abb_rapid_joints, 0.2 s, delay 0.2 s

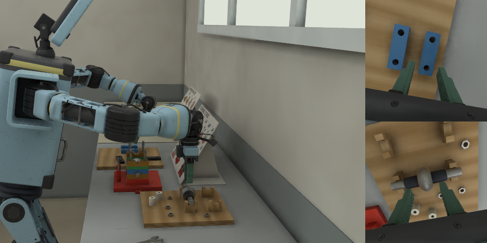R joints 94 51 -89 89 85 -85 46, 509 -327 122, 0 -1 -100, -14 -99 1, 47. L joints 102 51 -114 79 -79 86 -163, 448 407 68, -33 5 -94, 14 99 1, 40. Torso joints 501. Base. Camera 70 -1742 648, 27 94 -22, 96 -27 3
T_ROB_R: MoveAbsJ [93.7,50.6,-89.1,88.9,84.6,-85.2,46.4], vmax, fine, tool0;
T_ROB_R: g_MoveTo 46.8;
T_ROB_L: MoveAbsJ [101.9,51.4,-113.7,78.6,-79.3,85.7,-163.1], vmax, fine, tool0;
T_ROB_L: g_MoveTo 39.9;
Set_torso [500.7];
Set_base [0.0,0.0,0.0];

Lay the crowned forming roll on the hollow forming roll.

T_ROB_R: MoveAbsJ [91.8,49.8,-89.5,87.7,83.5,-83.4,46.2], vmax, fine, tool0;
T_ROB_L: MoveAbsJ [101.9,51.4,-113.7,78.7,-79.3,85.6,-163.0], vmax, fine, tool0;
Set_base [-0.1,0.1,0.0];
